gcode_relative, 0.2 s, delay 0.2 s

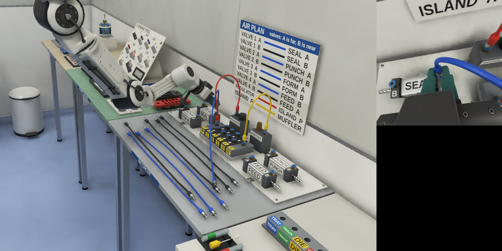R 1041 -94 956, 68 -31 -67, -41 -91 1, 12. Base. Camera -377 -982 1615, 73 53 -42, 61 -79 5

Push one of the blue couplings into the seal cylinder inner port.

G91 G1 X0.0 Y0.0 Z0.0 A0.0 B0.0 C0.0 S0.0
